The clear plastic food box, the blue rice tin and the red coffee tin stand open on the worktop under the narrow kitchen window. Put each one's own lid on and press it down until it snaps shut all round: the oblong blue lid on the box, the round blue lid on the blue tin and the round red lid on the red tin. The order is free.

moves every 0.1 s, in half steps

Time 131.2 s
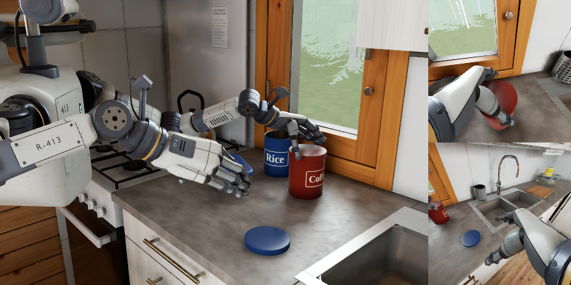C518 R498570421528580554595486472096t515488623i521603625m504606626r488607622l472604603e405549364 L566595523549580466430512430096t515516621i521393623m504391624r488392621l472394601e466585547

L496472496t500490503i500509503m500511502r500512501l500508505
L500480498t500492501i500512501m500513501r500499500l500507503
L500492500i500512500m500512500r500495500l501508504
L500496502500498500500m500510500l501508503
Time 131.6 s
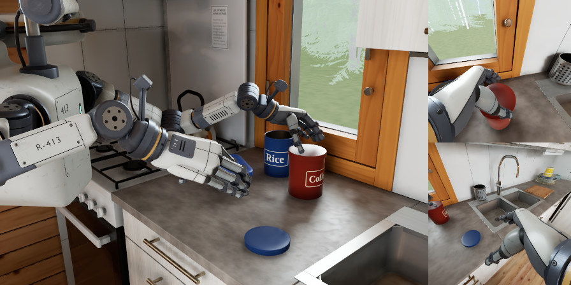C518 R498570421528580554595486472096t515488623i521603625m504606626r488607622l472604603e405549364 L566591522549580465430512430080t515503625i521409626m504407626r488397622l472404606e467583547

Lt500496500m500505500
L500498502500498500500t500495500
L500498502500496500500
Lt500496500
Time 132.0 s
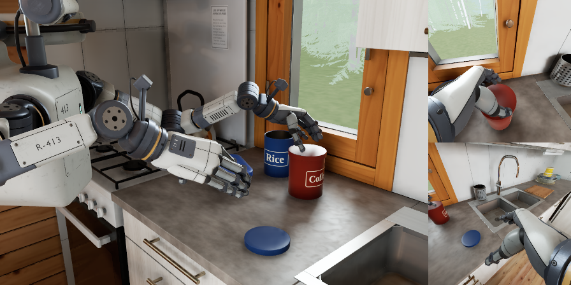C518 R498570421528580554595486471096t515488623i521603625m504606626r488607622l472604603e405549364 L566590523549580467432512428071t515498625i521412625m504412626r488395622l473409608e467583546

Lt499500500i500501500
L500498502500498500500t500495500i500503500m500502499
Lt500497500i501500500m500500499r500505500
Lt500495500i500502500m500501500r500516500
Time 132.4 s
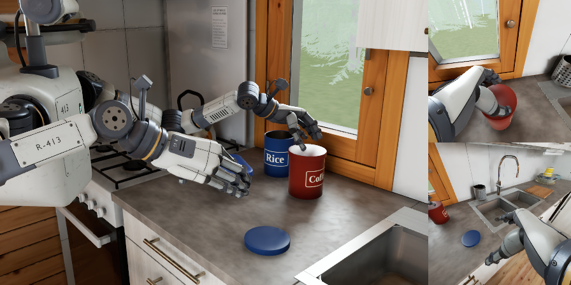C518 R498570421528580554595486472096t515488623i521603625m504606626r488607622l472604603e405549364 L566590523550580467432512427066t515494625i521413625m504413625r488398622l473409608e467583546

L500502500t500499500i500499500m500499500l500501501
L500508500i500499500
L500516500t500501500l500500501
L500522500r500501500
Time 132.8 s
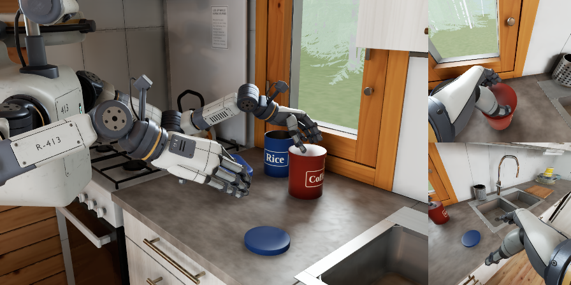C518 R498570421528580554595486471096t515488623i521603625m504606626r488607622l472604603e405549364 L566592523550580467432512427066t515494625i521413625m504412625r488411622l473410609e467584546

L498526500
L498528502e491508509
L498536502502500502500
L500540502t497501500r498502500
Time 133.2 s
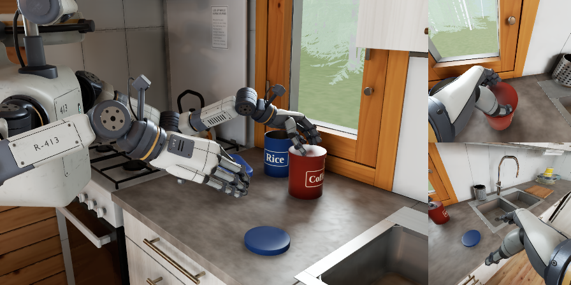C518 R497570420528580554595486471096t515488623i521603625m504606626r488607622l472604603e405549364 L565593524552579467432514428066t519493624i521412625m504412625r490410621l473411609e465585548

L500544500t496502500
Lt494502500
L502540498
L504520498t492503499r497503501
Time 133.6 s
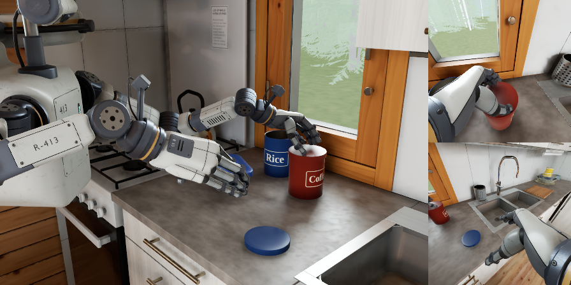C518 R497570420528580554595486471096t515488623i521603625m504606626r488607622l472604603e405549364 L565594524552579467432514428065t520492625i521412625m504412625r490410621l473411609e465585548

L506498496t491504499r496503501
L504480498t491504499r496504501
L502468498t493503499r497503501
L500474500t501500500r500500501
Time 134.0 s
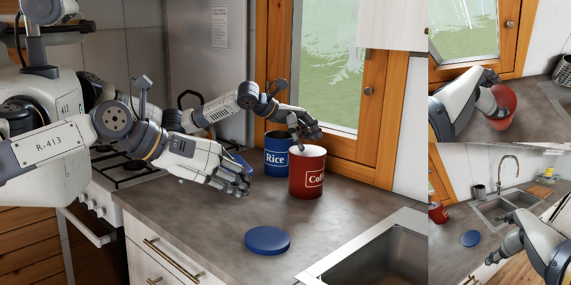C518 R497570421528580554595486472096t515488623i521603625m504606626r488607622l472604603e405549364 L566589523550580468432513428069t510496623i521412625m504412625r485414622l473411609e467583547

L500490500t504498501r502498500
hold
hold
L495482492t501505500i500494500m500494500r500494500l499494498
